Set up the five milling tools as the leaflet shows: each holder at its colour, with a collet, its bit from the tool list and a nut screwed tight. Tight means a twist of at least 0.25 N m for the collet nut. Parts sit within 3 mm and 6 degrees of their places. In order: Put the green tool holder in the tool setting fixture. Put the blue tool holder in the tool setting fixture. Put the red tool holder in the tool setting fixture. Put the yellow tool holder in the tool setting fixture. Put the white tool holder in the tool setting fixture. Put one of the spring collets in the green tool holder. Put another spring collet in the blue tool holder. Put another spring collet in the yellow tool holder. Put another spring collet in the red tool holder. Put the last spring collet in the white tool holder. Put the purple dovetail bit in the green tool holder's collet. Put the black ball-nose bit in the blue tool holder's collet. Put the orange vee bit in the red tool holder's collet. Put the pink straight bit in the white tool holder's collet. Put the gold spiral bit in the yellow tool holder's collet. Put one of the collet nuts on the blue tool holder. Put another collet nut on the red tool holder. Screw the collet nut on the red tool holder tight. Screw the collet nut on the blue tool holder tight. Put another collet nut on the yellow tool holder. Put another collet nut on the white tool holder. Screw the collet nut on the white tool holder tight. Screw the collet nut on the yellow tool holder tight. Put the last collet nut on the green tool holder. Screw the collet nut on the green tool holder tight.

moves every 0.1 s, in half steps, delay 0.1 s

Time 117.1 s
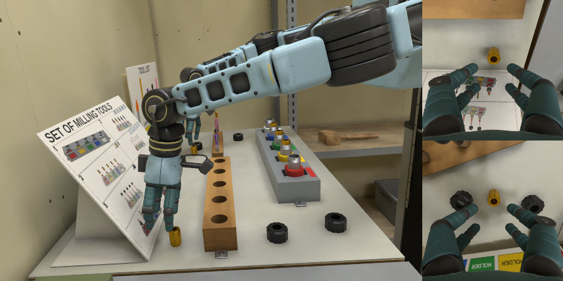C518 R472580517484599505470500404044t519470631i519530631m481530631r481470631e552506538 L468579383483598501495500400044t519530631i519470631m481471631r481530631e548506357

hold
hold
R502506500500502502500 L506508499
R501516498 L507516496
R501526498 L507526496498498500500
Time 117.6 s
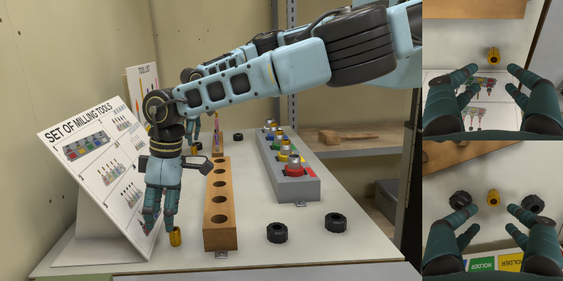C518 R472581516483598505470500405044t519470631i519530631m481530631r481470631e552506537 L468581382483598501495500400044t519530631i519470631m481471631r481530631e548507357

R501530496 L505530497
R501528498 L504530499
R504524499 L502526501
R504514501
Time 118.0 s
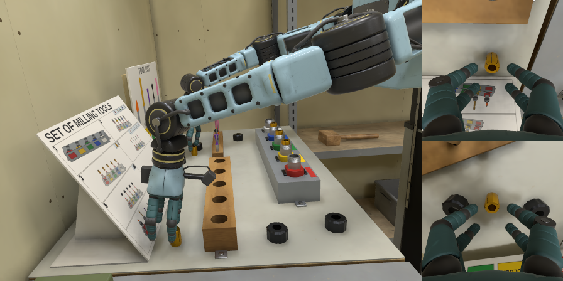C518 R472586516483598505469500405044t519470631i519530631m481530631r481470631e551509535 L468586382483598500496500400044t519530631i519470631m481471631r481530631e548509358

hold
L504500499
hold
hold
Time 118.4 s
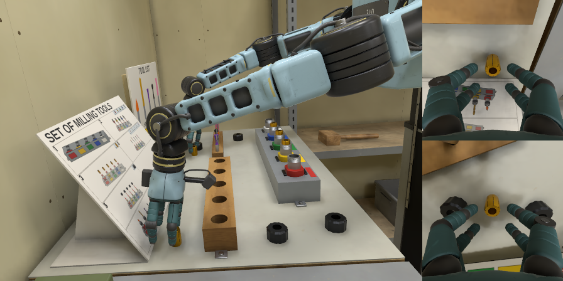C518 R472587516483598505470500405044t519470631i519530631m481530631r481470631e551509535 L468587382483598500496500400044t519530631i519470631m481471631r481530631e548509359

hold
L502498501
hold
R504498499
L502496501
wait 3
R502498501500498500500t500506500i500494500m500494500r500506500 Lt500495500i500506500m500506500r500494500
